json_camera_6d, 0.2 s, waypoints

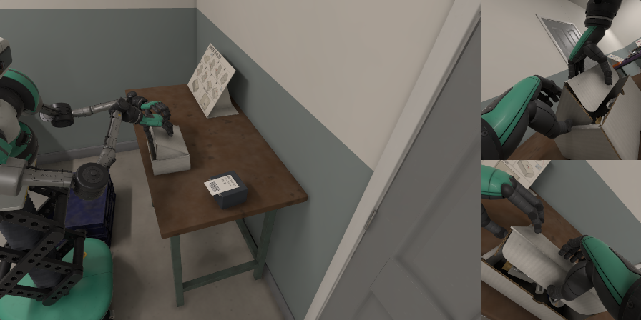R -348 -108 1323, 13 70 70, 87 -41 25, 64, tips 15 7 124, 21 87 125, 4 86 125, -13 85 121, -27 87 109. L -365 -173 1410, 57 82 -2, -55 40 73, 45, tips 16 -18 124, 21 -78 125, 4 -78 125, -13 -73 122, -27 -76 110. Base. Camera 1771, 8 -78 -63
{"right": {"position": [-0.348, -0.108, 1.323], "rotation": [-0.467, -0.577, 0.670, 0.875, -0.413, 0.254], "gripper": 0.064, "thumb": [0.015, 0.007, 0.124], "index": [0.021, 0.087, 0.125], "middle": [0.004, 0.086, 0.125], "ring": [-0.013, 0.085, 0.121], "little": [-0.027, 0.087, 0.109]}, "left": {"position": [-0.365, -0.173, 1.410], "rotation": [-0.609, 0.409, -0.679, -0.550, 0.399, 0.734], "gripper": 0.045, "thumb": [0.016, -0.018, 0.124], "index": [0.021, -0.078, 0.125], "middle": [0.004, -0.078, 0.125], "ring": [-0.013, -0.073, 0.122], "little": [-0.027, -0.076, 0.110]}, "base": [0.000, 0.000, 0.000]}

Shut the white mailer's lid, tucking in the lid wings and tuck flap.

{"right": {"position": [-0.358, -0.099, 1.327], "rotation": [-0.466, -0.577, 0.671, 0.868, -0.443, 0.223], "gripper": 0.052, "thumb": [0.015, 0.013, 0.124], "index": [0.021, 0.085, 0.125], "middle": [0.004, 0.085, 0.126], "ring": [-0.013, 0.085, 0.121], "little": [-0.027, 0.087, 0.109]}, "left": {"position": [-0.364, -0.169, 1.412], "rotation": [-0.610, 0.407, -0.680, -0.554, 0.394, 0.733], "gripper": 0.062, "thumb": [0.015, -0.007, 0.124], "index": [0.021, -0.085, 0.125], "middle": [0.004, -0.085, 0.125], "ring": [-0.013, -0.085, 0.122], "little": [-0.027, -0.086, 0.109]}, "base": [0.000, 0.000, -0.001]}
